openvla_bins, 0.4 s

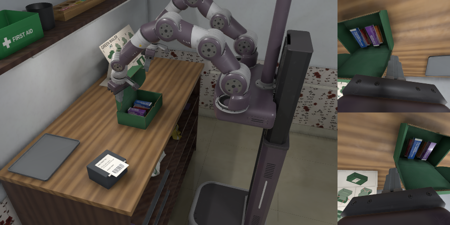R -126 -240 1592, -25 85 45, 5 48 -88, 0. L -232 -66 1348, -13 64 76, -65 52 -55, 0. Base. Camera 908, -1 -82 -57

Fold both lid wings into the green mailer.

132 145 106 114 176 152 1 148 117 144 134 93 87 0 128 128 128
